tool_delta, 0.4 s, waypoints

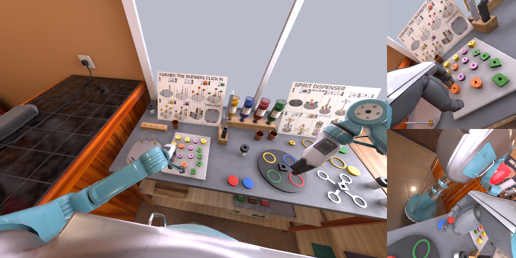R 356 419 186, 0 100 0, -89 0 -46, 10, tips 15 29 124, 16 65 125, 6 44 74. L -100 557 292, 1 100 0, -5 0 -100, 49, tips 15 -15 124, 21 -79 126, 4 -79 125. Base. Head 9 49. Camera 622, 0 75 66, 100 0 0

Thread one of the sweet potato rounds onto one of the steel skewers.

R500500500500500500501t499500500i499500500m500500499 L502475501500500500501t500499501i500500500m500500500 E500500
